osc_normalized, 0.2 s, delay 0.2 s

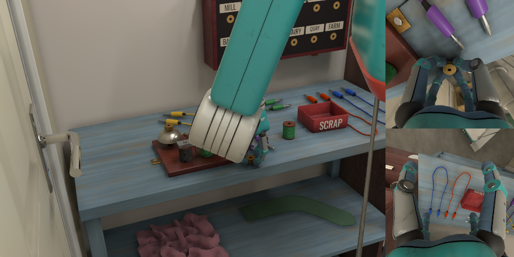R 483 14 981, 0 0 -100, 0 100 0, 126, tips 0 -73 123, 72 0 123, 0 72 123, -72 0 123. L 269 375 816, -1 0 -100, 76 -65 0, 22, tips 0 17 124, 18 0 123, 0 -18 123, -18 0 123. Base. Camera -566 302 1324, 86 22 -45, 22 -97 -5

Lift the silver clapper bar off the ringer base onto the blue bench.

[0.000, 0.000, 0.000, 0.000, 0.000, 0.000, -1.00, 0.000, 0.000, 0.000, 0.000, 0.000, 0.000, 0.000, 0.000, 0.000, 0.000, 0.000, 0.000, 0.000, 0.000, 0.000, 0.000, 0.000, 0.000, 0.46, 0.000, 0.000, 0.000, 0.000, 0.000, 0.000, 0.000, 0.007, 0.000, 0.000, 0.000, 0.000, 0.000, 0.000, 0.000]
